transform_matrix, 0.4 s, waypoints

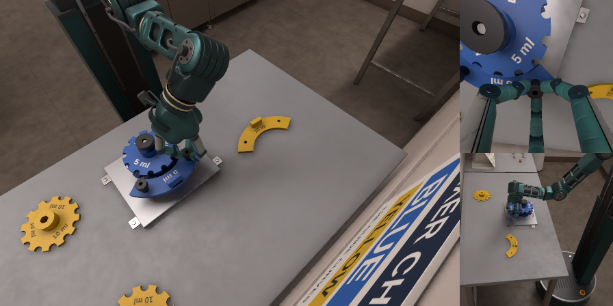R 506 -82 94, 0 0 -100, 31 95 0, 17, tips 0 -18 151, 13 8 151, -15 9 151. Base. Camera 811 -196 575, -42 32 -85, 65 76 -3
matrix: -0.950 0.314 0.001 0.506 0.314 0.950 0.002 -0.082 0.000 0.003 -1.000 0.094; gripper: 0.017; thumb: 0.000 -0.018 0.151; index: 0.013 0.008 0.151; middle: -0.015 0.009 0.151
base: 0.000 0.000 0.000

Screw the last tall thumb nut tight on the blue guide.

matrix: -0.944 0.330 0.001 0.507 0.330 0.944 0.002 -0.085 0.000 0.003 -1.000 0.094; gripper: 0.005; thumb: 0.000 -0.019 0.151; index: 0.012 0.008 0.151; middle: -0.014 0.009 0.151
